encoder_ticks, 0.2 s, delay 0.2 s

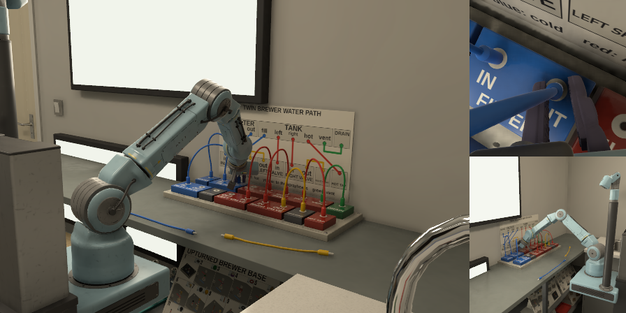R joints 15 50 29 86 0 17 -46, 745 93 64, 52 37 -77, 58 -82 0, 19. Torso joints 536. Base. Camera -575 -856 474, 79 58 -19, 59 -81 2
2222,2612,2380,3029,2049,2241,1530,19,536,0,0,2048

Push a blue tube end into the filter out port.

2230,2603,2385,3043,2050,2237,1529,27,536,0,0,2048
